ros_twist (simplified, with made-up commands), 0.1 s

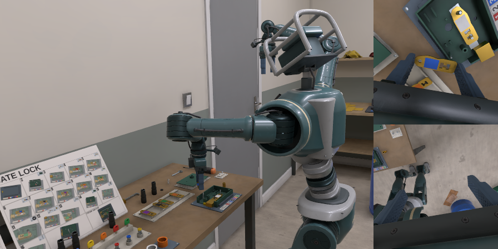R 311 -358 504, 0 0 -100, 0 -100 0, 110. L 433 113 62, 1 0 -100, -65 76 -1, 73. Base. Camera -287 1182 595, 57 -79 -21, -82 -58 -5

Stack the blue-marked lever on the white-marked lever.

right_twist: {linear: {x: 0.000, y: 0.000, z: 0.000}, angular: {x: 0.00, y: 0.00, z: 0.00}}
right_gripper: {position: 0.110}
left_twist: {linear: {x: -0.191, y: -0.030, z: -0.019}, angular: {x: -0.02, y: -0.01, z: -1.78}}
left_gripper: {position: 0.069}
cmd_vel: {linear: {x: 0.000, y: 0.000}, angular: {z: 0.00}}
